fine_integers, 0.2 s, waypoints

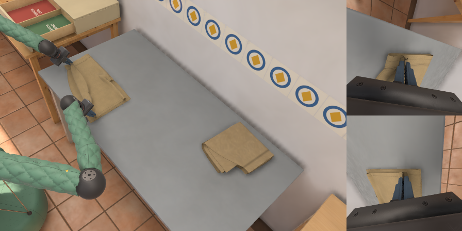R 674 -195 35, 53 3 -85, -85 -5 -53, 3. L 777 245 37, 53 3 -85, 84 4 53, 4. Base. Camera 259 -1196 1389, 45 42 -79, 76 -65 9
67428,-19510,3469,-19496,18461,-5295,259,77679,24527,3686,18595,19596,5735,412,0,0,0

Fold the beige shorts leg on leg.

67322,-19593,3144,-18603,17618,-6364,378,77633,24530,3447,17766,18726,6895,442,-23,-4,1
